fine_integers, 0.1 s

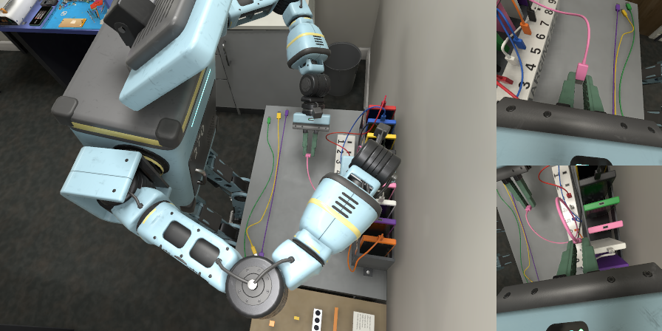R 509 -59 259, 0 36 -93, 100 0 0, 11. L 362 85 94, 0 -75 -66, -100 0 -1, 14. Base. Camera 425 -454 1025, -23 44 -87, 97 20 -16
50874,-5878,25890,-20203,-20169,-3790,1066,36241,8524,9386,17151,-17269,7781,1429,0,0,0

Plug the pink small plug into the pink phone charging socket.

55364,-5703,25028,-19485,-19484,-4990,25,37337,5904,9188,16534,-16500,8572,36,22,1,0
